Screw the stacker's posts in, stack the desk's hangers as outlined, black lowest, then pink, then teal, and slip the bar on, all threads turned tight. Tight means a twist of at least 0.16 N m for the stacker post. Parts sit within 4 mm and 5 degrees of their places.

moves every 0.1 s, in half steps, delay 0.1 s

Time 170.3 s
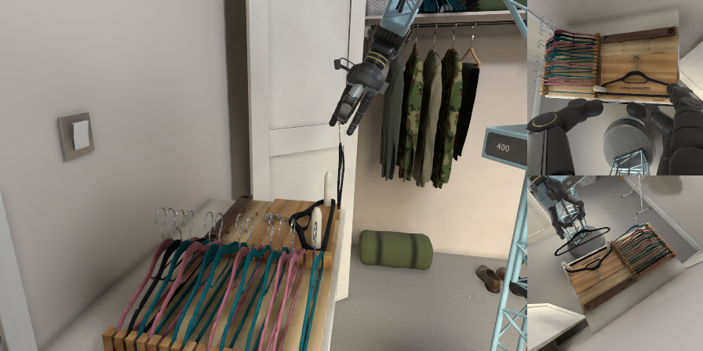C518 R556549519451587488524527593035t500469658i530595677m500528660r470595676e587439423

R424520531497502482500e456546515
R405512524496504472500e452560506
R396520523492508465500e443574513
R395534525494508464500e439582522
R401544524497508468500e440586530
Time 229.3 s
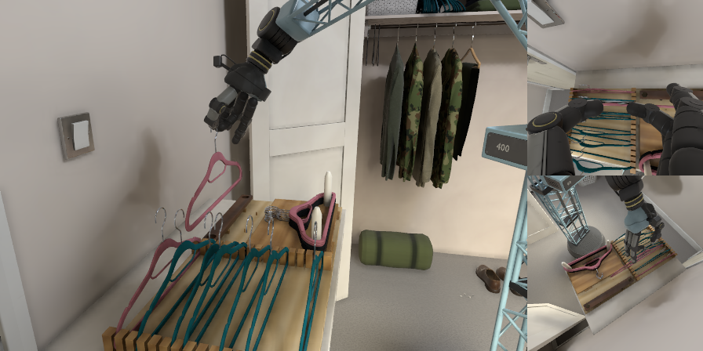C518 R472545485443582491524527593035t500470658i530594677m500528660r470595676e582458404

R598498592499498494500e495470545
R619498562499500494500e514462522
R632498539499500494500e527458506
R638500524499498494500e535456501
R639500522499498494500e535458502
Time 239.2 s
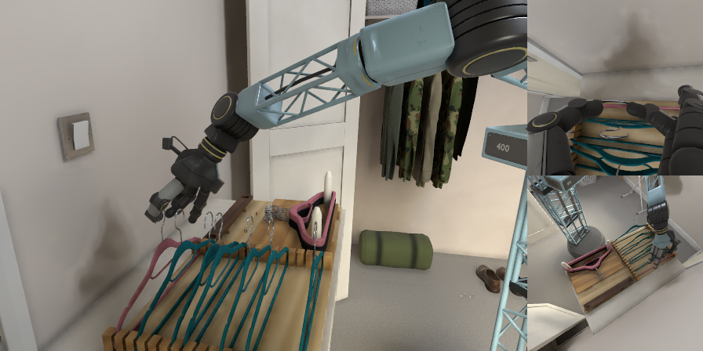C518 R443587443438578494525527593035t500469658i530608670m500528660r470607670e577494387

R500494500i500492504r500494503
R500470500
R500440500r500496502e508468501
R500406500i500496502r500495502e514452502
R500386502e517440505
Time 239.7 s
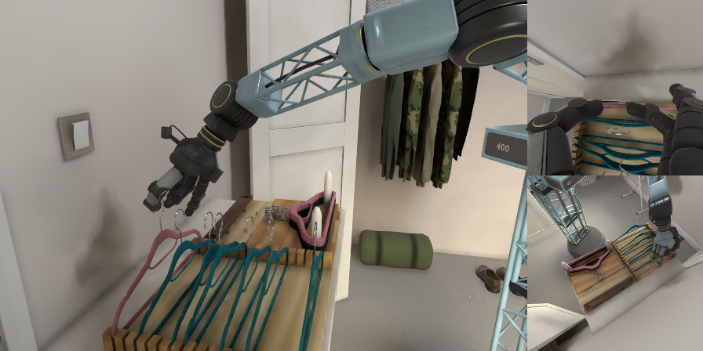C518 R443579443438578494525527593035t500469658i530598675m500528660r470600674e578490387

R500372510e516434512
R504374526500498498500r500497501e513436518
R514394559e501442532
R521420594499498496500e490448548
R530456621497498494500e477462560
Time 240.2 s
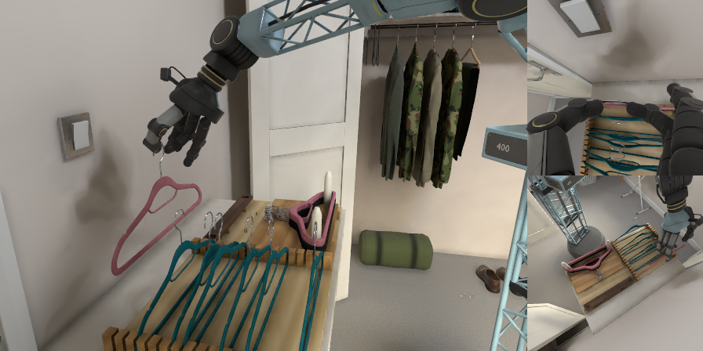C518 R445549451439579494524526593035t500469658i530595676m500528660r470594676e582474391

R532482635497500494500e470472568
R532498637499498494500e465482573
R534498634499498494500e464484577
R540500635499498494500e468486576
R551500629499500494500e473484573
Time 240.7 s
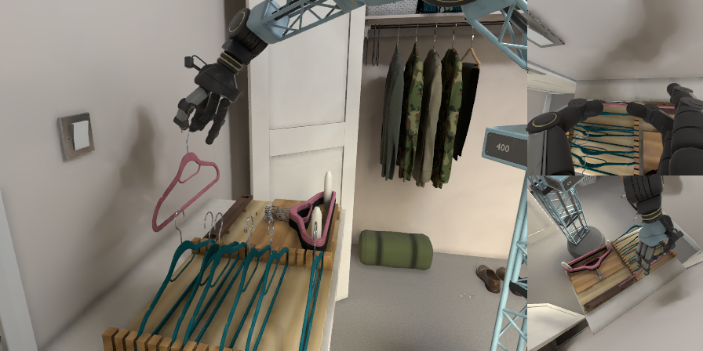C518 R453545486443582492524527593035t500469658i530595676m500528660r470594676e574467409

R575498612499500494500e489476555
R601496585499498494500e505466532
R622498553e523458504
R634500529499500496500e535452488
R640500514499500494500e540452481
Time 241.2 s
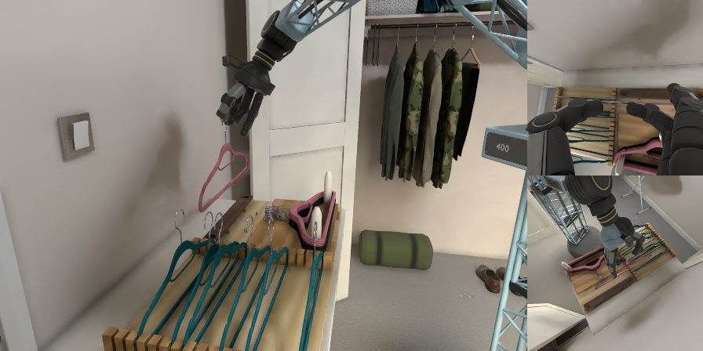C518 R478545509446583490524527593035t500469658i530595676m500528660r470594676e573459420

R640498512499498494500e540452483
R640500512499498494500e539456488
R639500510499498494500e539456492
R639502510499500492500e538458496
R639500510e537458502
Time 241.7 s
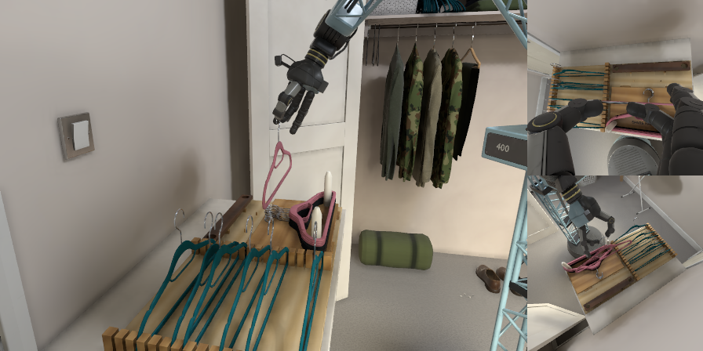C518 R515545512448585489524527593035t500469658i530595676m500528660r470594676e584446417

R640500512499498494500e534460507
R640502514499498494500e529464514
R633510519499498492500e516470524
R614522528e500480538
R563540540e472504553
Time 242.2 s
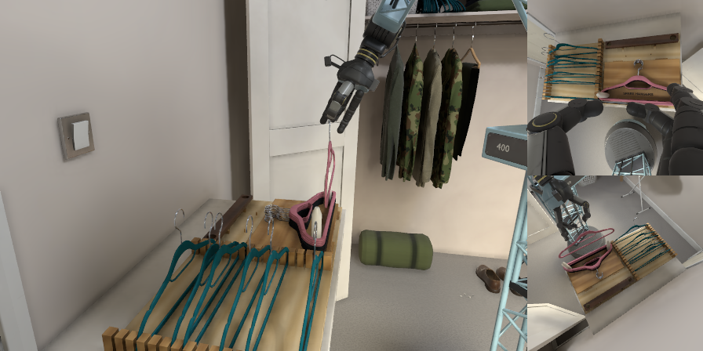C518 R551546516451586488524527593035t500469658i530595676m500528660r470594676e592436420

R508548549499500494500e451526559
R452538544498500488500e446542539
R418520533497502480500e448552517
R401516524495506470500e444566505
R392522524492508463500e435580513
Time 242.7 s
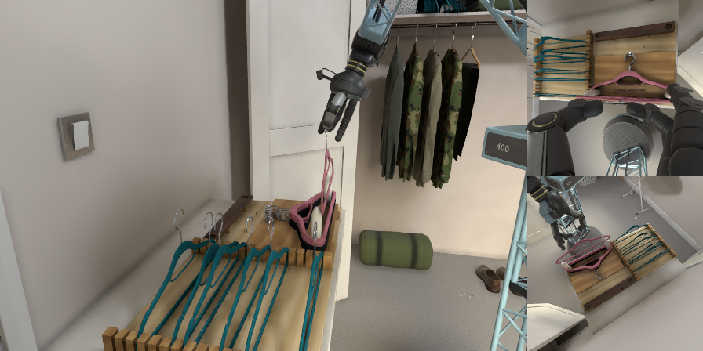C518 R545555526461591486528527592035t500469658i530595676m500528660r470594676e581442431

R393538525494508464500e433590523
R399550526497508468500e436594529
R412564520500508474500e442594528
R422576519503508479500e448592527
R435590514503508483500e455590523
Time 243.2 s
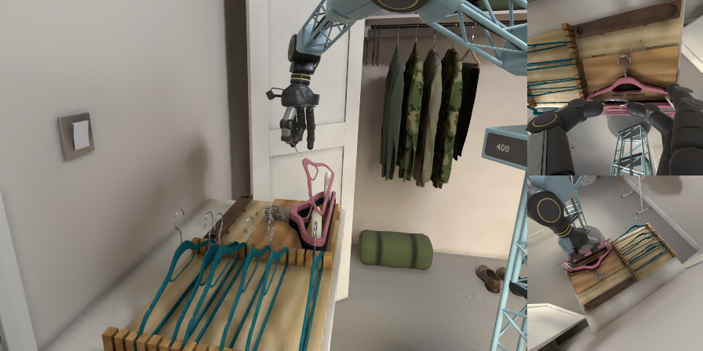C518 R520568533489598484542519589035t500469658i530595676m500528660r470594676e564466437

R447598511503508483500e463590520
R463604508506506485500e468588517
R475608506506504489500e474582512
R482604503505502493500e479578507
R488600502505502495500e485570505
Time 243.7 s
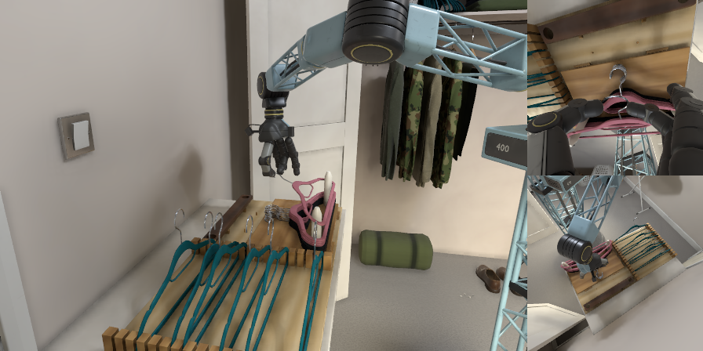C518 R509595535504599488549509587035t500469658i530595676m500528660r470594676e554490443

R490588504507502495500e488564502
R492576501507502493500e490560502
R494562499505502493500e492550503
R496550499503500493500e495540505
R498528500
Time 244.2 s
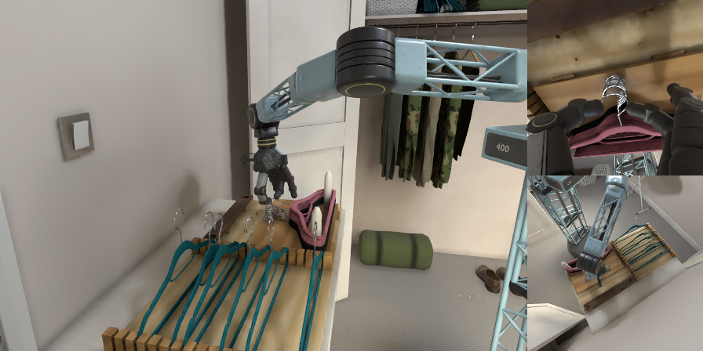C518 R507616536510599492550501586034t500469658i530595676m500527660r470594676e551507444

R500510500502500500500
hold
hold
hold
Rt500505497m500493497
Rt500502499m500498499
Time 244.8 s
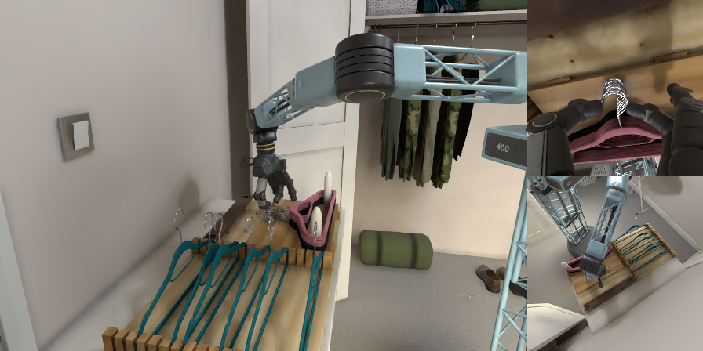C518 R507618536511599494550500586034t500469658i530595676m500527660r470594676e551510444

Rt500499500m500501500
hold
Rt500498500m500501500
Rt500498500m500502500
Rt500496500m500504500
Rt500496500i500513493m500505500r500514493
Ri500517491r500520489
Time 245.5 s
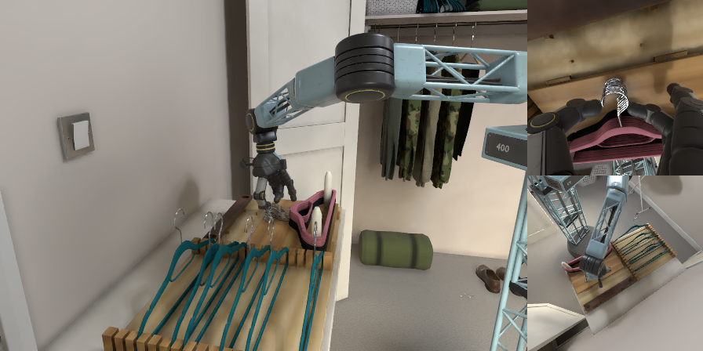C518 R507618536511599493550500586041t500466658i530596676m500531660r470595676e551510444

Ri500516490r500520488
R500496500t500498501i500514490m500502501r500515489
R500474500i500512491r500511491
R500446498t500498502i500510492m500502502r500508494e503472493
R502416488500500502500m500503503e509452478
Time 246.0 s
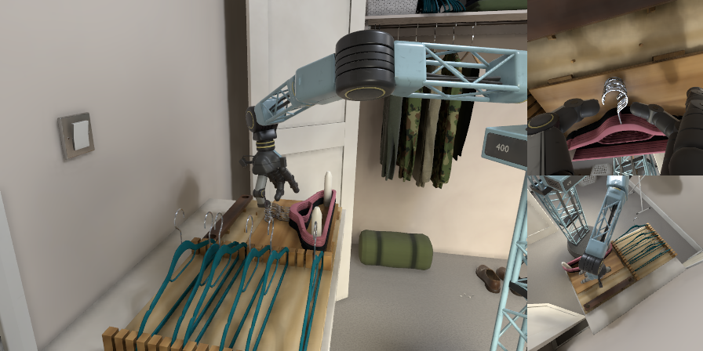C518 R506615536511599493550500586047t500464659i530621661m500534661r470621659e551509444

R508402474501498504500t500498502i500503497e516436461
R515406443499496508500t500498502m500502503e528422433
R524422411500494512500e539422405
R529438390500492512500e549428391
R530448384498492512500e555436392
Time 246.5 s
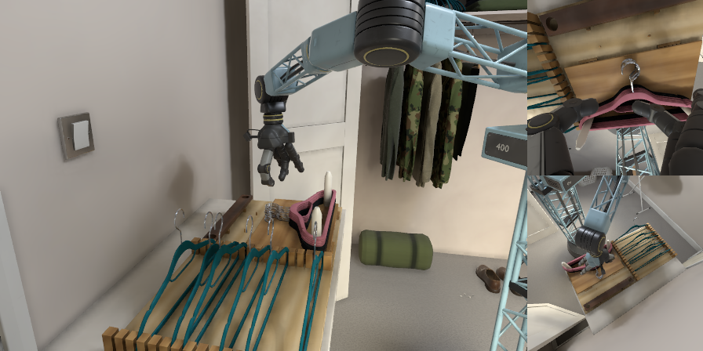C518 R510592522503600494547504588053t500461662i530624657m500538665r470624657e557491430

R530452384498494512500r500500499e562438397
R530454382498494511500e569438402
R529452380498492511500r500502498e574440407
R529452382496492513500t500499501e581442412
R529458382496494515500e589444413
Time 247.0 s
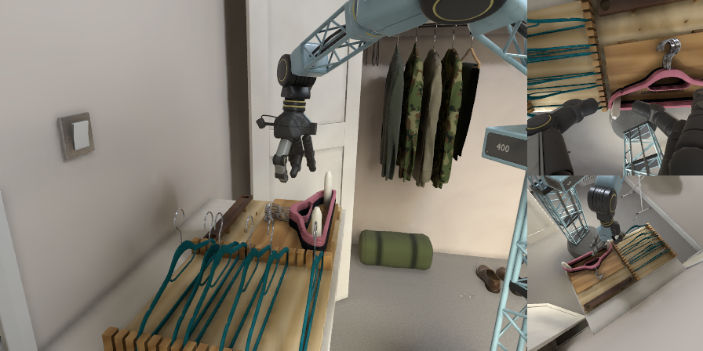C518 R517579490492599492541510591054t500461662i530625657m500538665r470621660e574474402

R531466381498494514500e596450416
R531474381499494516500e600456419
R530482384499496520500e605464422
R528490388500496522500e605474424
R529496390500496522500e606482430
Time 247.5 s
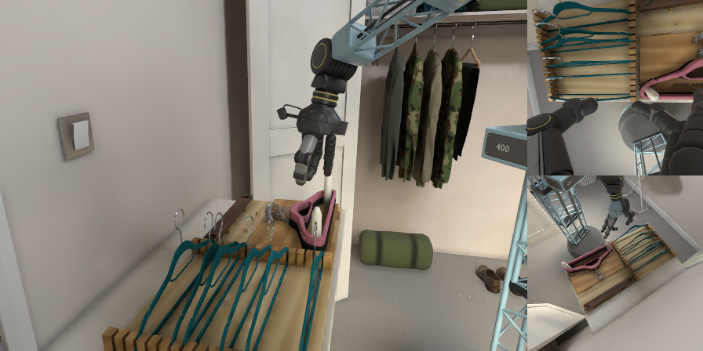C518 R525572459475596491534517592055t500460663i530625657m500538665r470623659e600462380

R529506390500498524500e610492431
R531510390500498524500e615502433
R531512392500498524500e613512435
R528514398500498524500e608520442
R523512417499500520500e592522453
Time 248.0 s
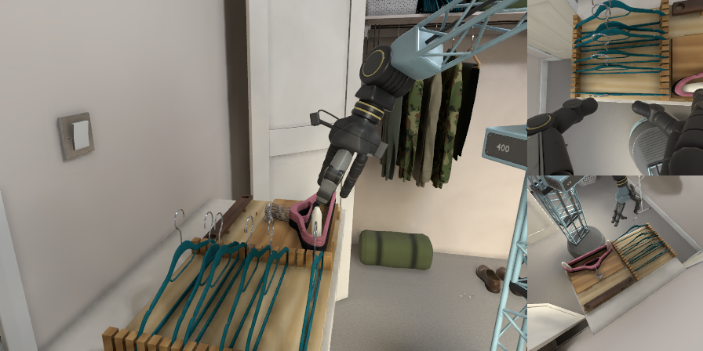C518 R532574430455589490527524593055t500460663i530625657m500538665r470623659e630461361

R517508441498500514500e568520467
R509504466e538514482
R502502486e515506493
Re500502500
hold
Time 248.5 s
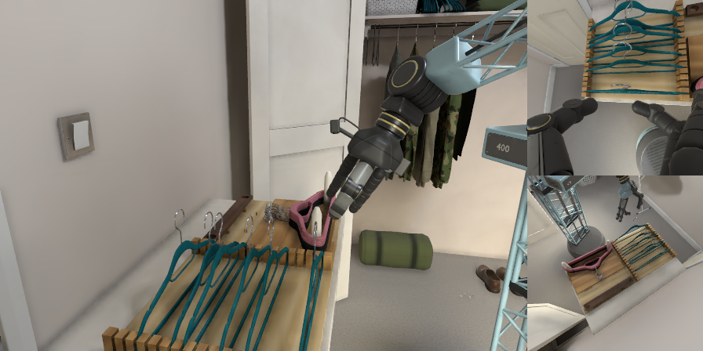C518 R535575419448585490525526593055t500460663i530625657m500538665r470623659e645465353

R500500500500500502500
hold
hold
hold
R488516504t500501498r500502498
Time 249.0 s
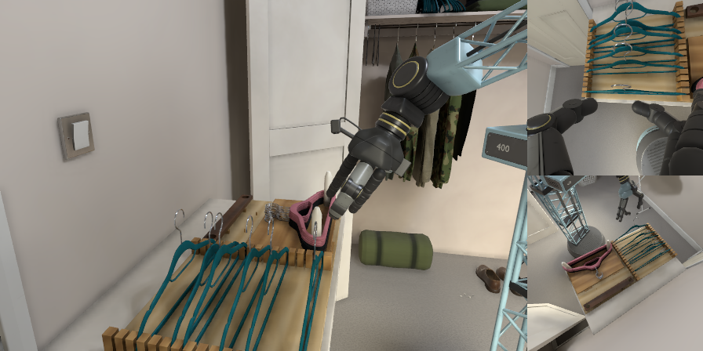C518 R535575419447584490525526593055t500460663i530625657m500538665r470623659e646465353

R477534506t500503499i500498502m500496499r500501499
R469546507t500502498i500501500m500499498r500502498
R469546507t500503496m500498497
R475540506t500501500i500499501m500498500r500502498
R479532505t500499500i500499500m500500498r500503497e467534499
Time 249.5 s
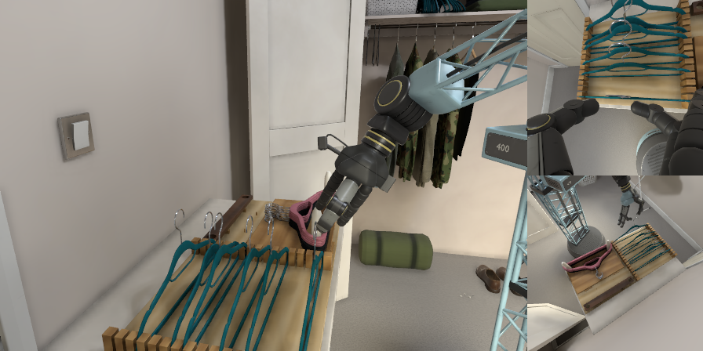C518 R528585420447584490525526593049t500463660i530625657m500535663r470622660e637472352

R486518504t500502498m500497497r500503497e483522497
Rt500506497m500494497e494510499
Rt500504498m500497498
Rm500496499
Rt500501500m500496500
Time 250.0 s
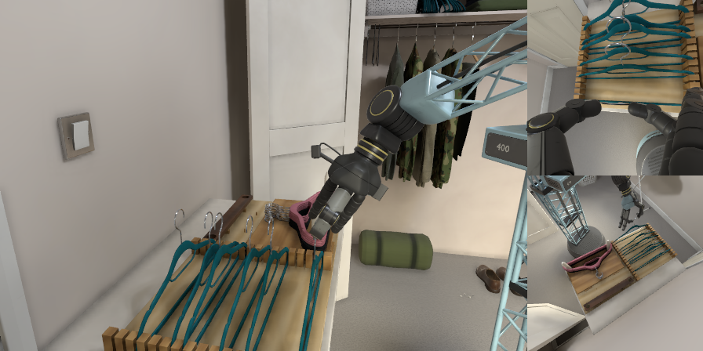C518 R526588421447584490525526593040t500467658i530619662m500530660r470621660e633477352

Rt500504500
Rt500503500m500499500
R500500500t500505499i500503497m500496498r500501499
Rt500506498i500499501m500492496r500497502
Rt500507498i500495504m500490496r500493505
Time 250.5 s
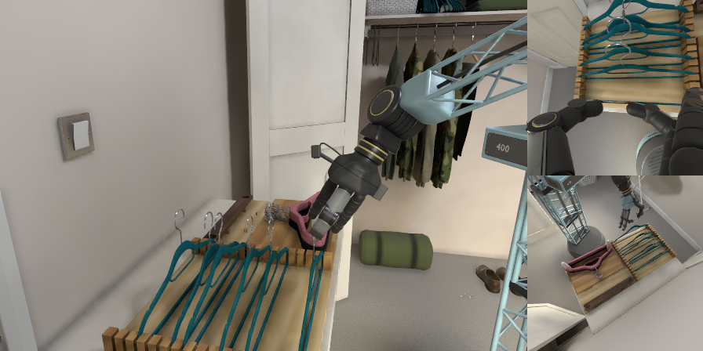C518 R526588421447584490525526593036t500469658i530618663m500528660r470620661e633477352

Ri500494504r500493505
Ri500494505r500496503
Rt500507497i500493504
Ri500492505r500501499
Ri500493504
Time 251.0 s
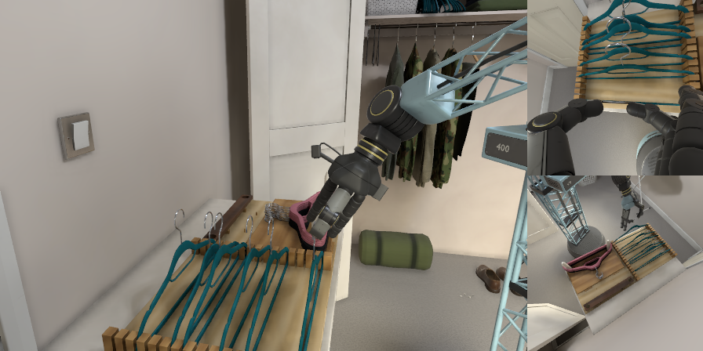C518 R526588421447584490525527593035t500469658i530608670m500528660r470608671e633477352

Ri500493504
R500496500
R500470500i500495502r500504497
R500440500e519450515
R500406502i500496501e532426523
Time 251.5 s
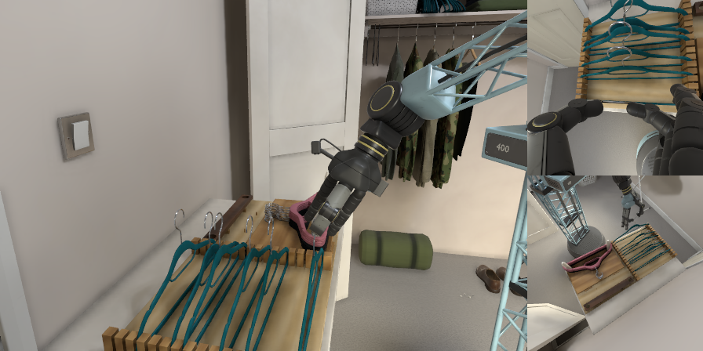C518 R526584421447584490525526593035t500469658i530599675m500528660r470603673e634475353

R498384502i500496502e541414530
R498372502e548408537
R502372512e547414541
R514390546500500498500e525426543
R526416583e499436547
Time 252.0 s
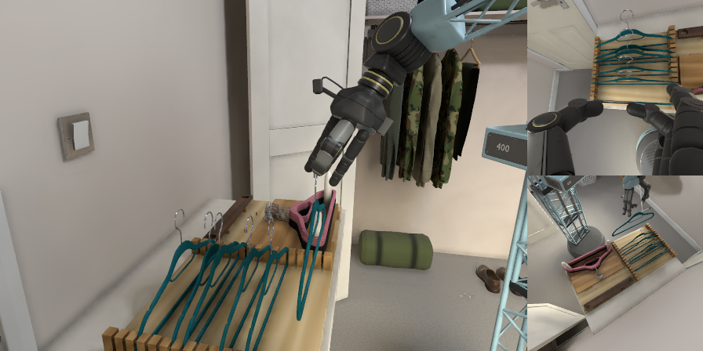C518 R526553423447584490524527593035t500469658i530594677m500528660r470602674e645453360

R535456614500498498500e468446552
R539486631499498496500e443456558
R542500637e429462564
R544500635499500496500e424464571
R544498633e425464573
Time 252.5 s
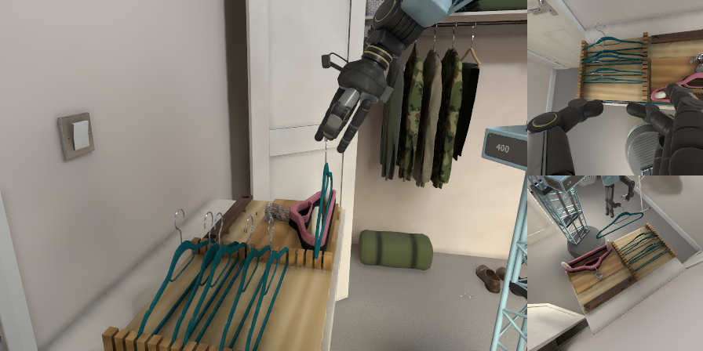C518 R537545454449585489524527593035t500469658i530594677m500528660r470602674e636439375

R543500629499500496500e422468580
R540502623e424474583
R537500618499500496500e431478584
R536500610e436482583
R533502606501500496500e440484583
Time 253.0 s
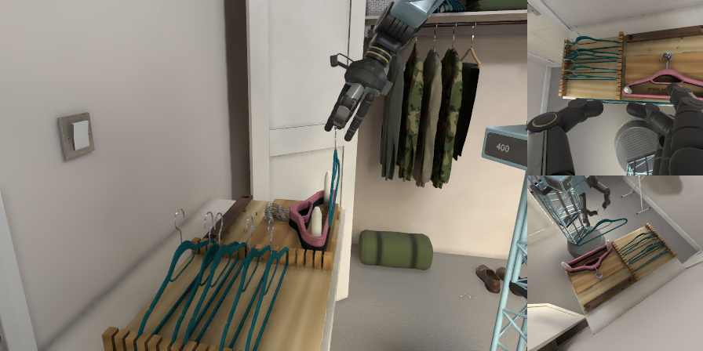C518 R548545486451586487524527593035t500469658i530594677m500528660r470602674e616430397

R533504602e443488584
R529512593e444496582
R526522585e428524566
R519530580e412550555
R511534579e415548564
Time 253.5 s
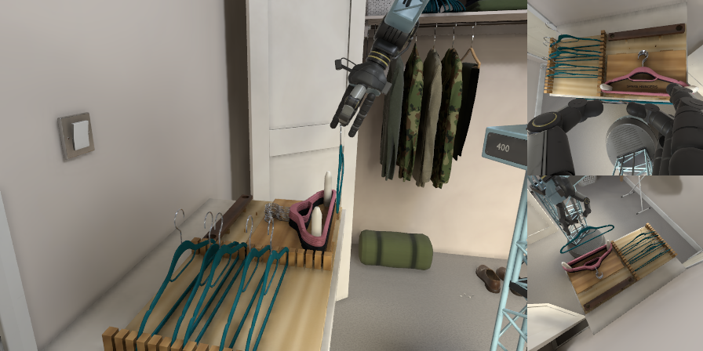C518 R556549511452587487524527593035t500469658i530594677m500528660r470602674e600429418

R496532576500500498500e439526575
R463520559499502494500e463516557
R426512534498504486500e467528524
R400512522496504472500e450556504
R390520524494506462500e432582507
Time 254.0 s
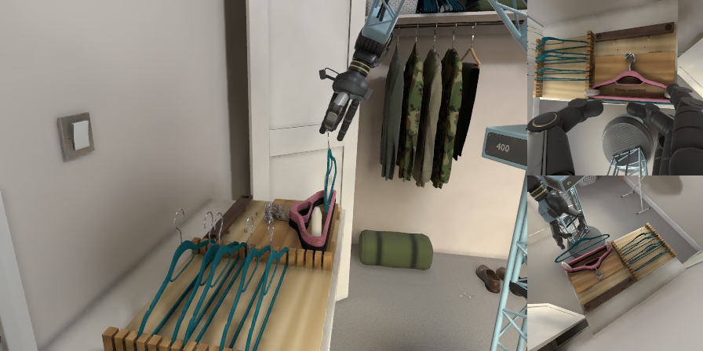C518 R546555526459590486527527592035t500469658i530594677m500528660r470602674e584438433

R391534528494508462500e426592516
R399548524497510468500e429596526
R408564521500510474500e435596527
R418576519502510477500e444596527
R432588515503508481500e451594524
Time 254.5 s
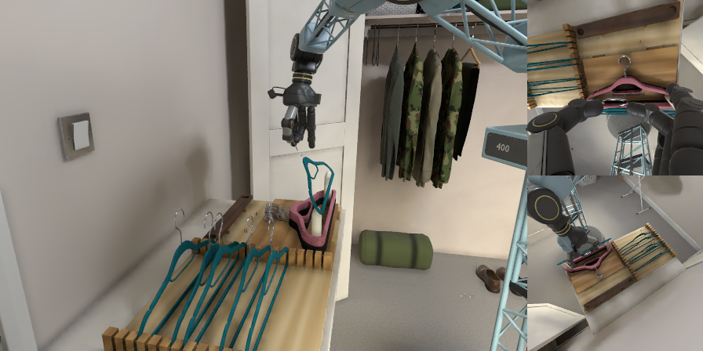C518 R521567533488598484542519589035t500470658i530594677m500528660r470602674e566462438

R445596511505506483500e457596521
R461604508506504485500e464590518
R473608506504504489500e470586515
R481604505505504493500e477578508
R486598502507504493500e482572503
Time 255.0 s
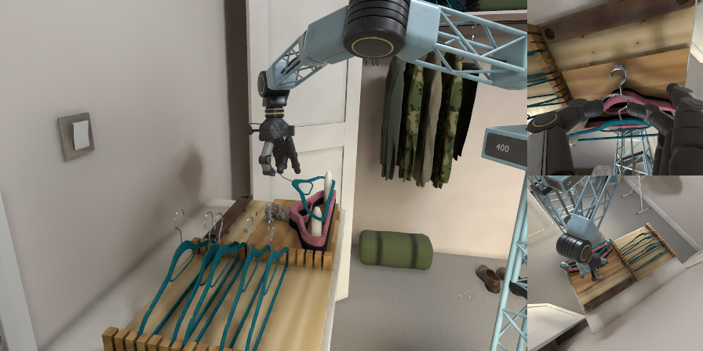C518 R509594536503599488549509587035t500470658i530594677m500528660r470602674e555487444

R490586500507502493500e486564502
R492576501505500493500e490558502
R494562501505500493500e492552501
R496548501505500493500e494542501
R498526498
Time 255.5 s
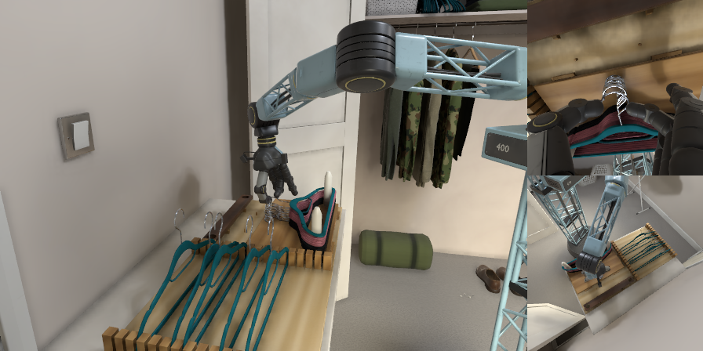C518 R507615536511599493550501587034t500470658i530594677m500528660r470602674e551504445

hold
hold
hold
hold
Rm500491497r500506497
Rt500503499m500496499r500503498
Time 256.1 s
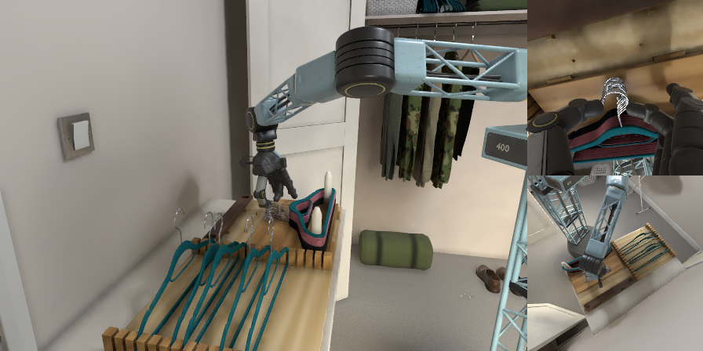C518 R507617536511599494550500587034t500470658i530594677m500528660r470602674e551507445

Rt500499500m500499500r500499501
Rm500501500r500496503
Rt500499500r500495503
Rt500498500m500502500r500499501
Rt500497500i500504498m500503500r500504498
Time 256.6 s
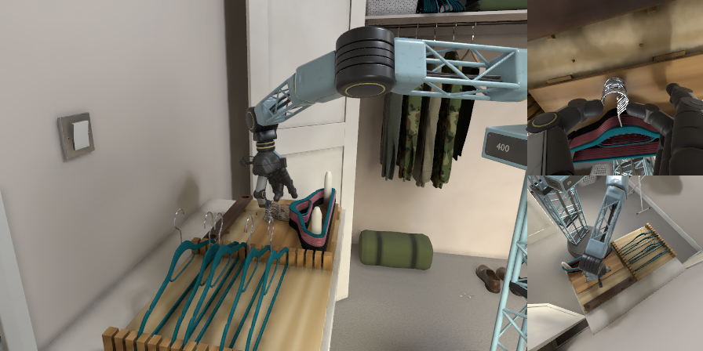C518 R507617536511599494550500587035t500469658i530594677m500528660r470601675e551507445

Rt500495500i500511494m500505500r500511493
Ri500518490
Ri500519488r500513491
Ri500517488m500502500r500510493
R500484500t500498501i500512491m500502501r500514489
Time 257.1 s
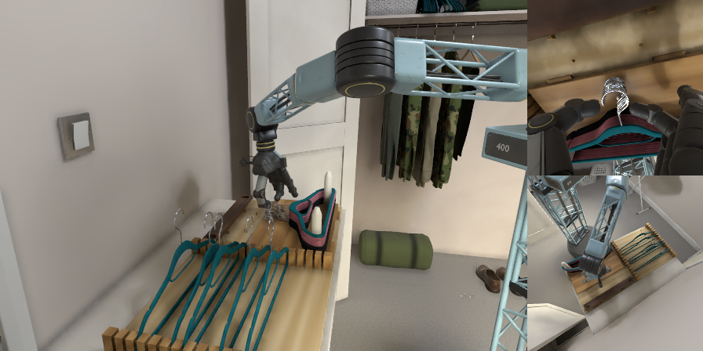C518 R507617536511599494550500587045t500465658i530611667m500533660r470609670e551507445

R500456500t500499500i500508494m500501500
R501424492500500502500t500496504m500503504r500508493e508456485
R503402479501500504500t500498502i500501499m500501501e515440467
R504402447502496510500t500497504m500503504e526424437
R506414414503494516500i500501499r500504497e540418406
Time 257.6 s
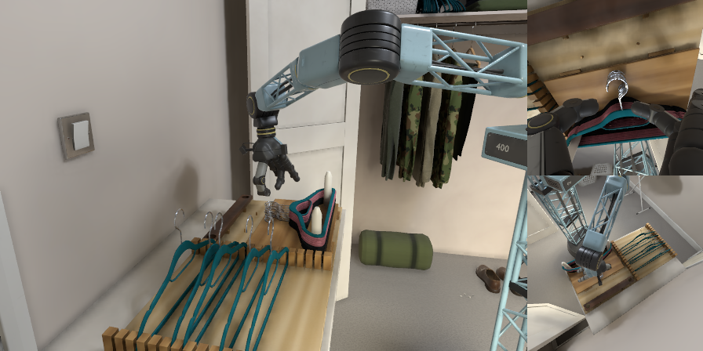C518 R507603534510599494550501587051t500461661i530624658m500536663r470622660e553498441

R508432389503494520500i500503497e552422384
R509442379504492524500r500502498e564426380
R509448377502492524500e572430383
R510450375502494524500e579434390
R510452375502494524500e586436395
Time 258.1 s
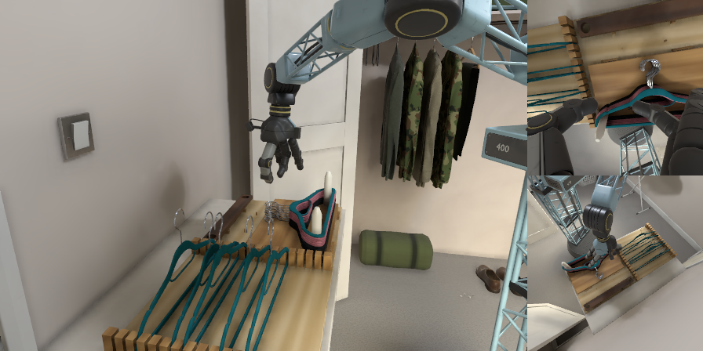C518 R508585507490599496544507590055t500460664i530622659m500538665r470625657e567477413

R510454375502494524500e593440402
R510462375502494524500e596448407
R510470373500494524500e599458413
R509480371500494526500e600468417
R510488373500496526500e601478421
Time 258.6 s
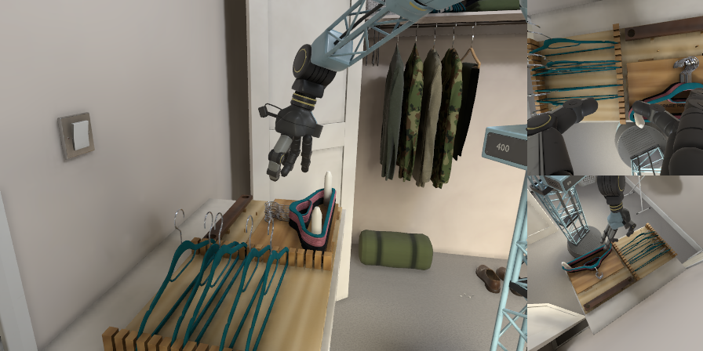C518 R510574473468595497536515592055t500460663i530622659m500538665r470625657e592463387

R510498373498496525500e597490425
R510508375498496525500e594504428
R509512381498496525500e590516431
R510514389498498523500e584526434
R508514410499498518500e568530446
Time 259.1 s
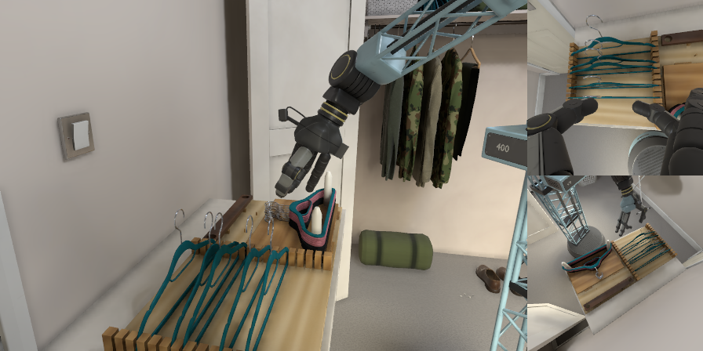C518 R512573440447585495528523593055t500460663i530622659m500538665r470625657e618461367

R504508435498498514500e550524461
R502506465e529518477
R502502486499500504500e513510490
R499500496
R500500498
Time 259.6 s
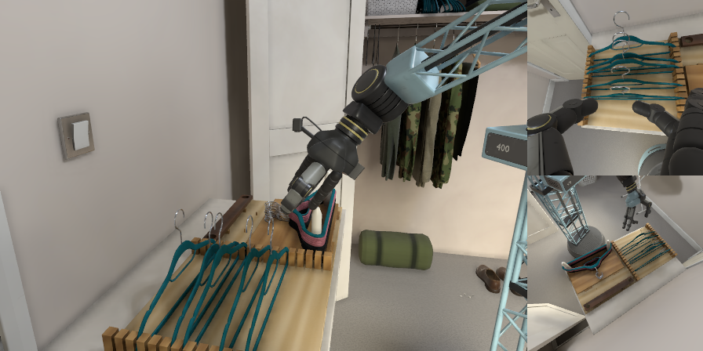C518 R513575425438579494525526593055t500460663i530622659m500538665r470625657e629467358

hold
hold
hold
R488518504t500501498i500502498m500499500
R477534506t500503499i500501499m500496499r500498502
R469546507t500501498i500503498m500498498r500499500
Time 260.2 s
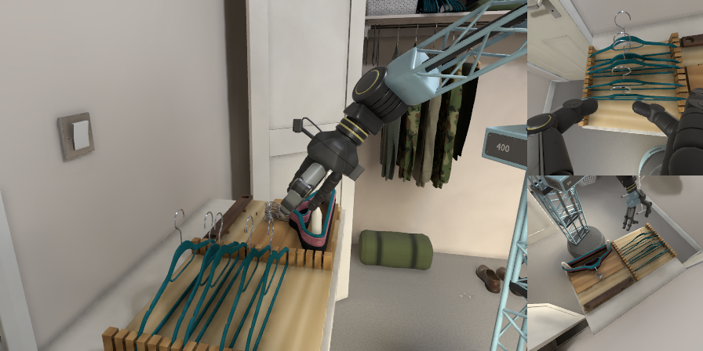C518 R512576425438578494525527593054t500460663i530622659m500538665r470625657e628468358

R469544507t500503496m500498497r500500499
R473540506t500501500i500502498m500498500r500499500e467542497
R479534505t500499500i500502498m500500498r500502499e473538498
R488520504t500502498i500501499m500497497e486524498
Rt500506498m500494497
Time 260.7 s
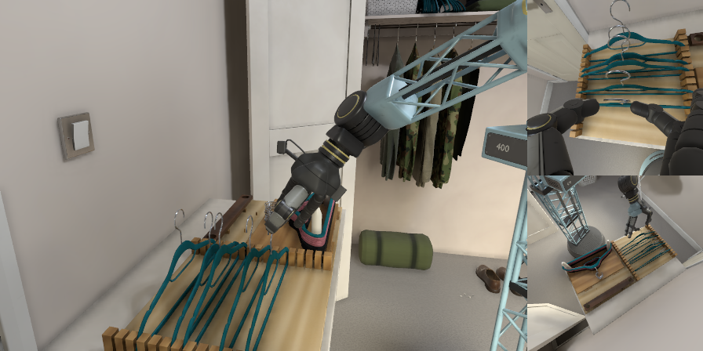C518 R504587426438579494525527593049t500463660i530624657m500535663r470624657e619478358

Rt500504498m500497498
R500500500m500496499
Rm500496500
Rt500504500
Rt500503500i500499501m500499499r500499501
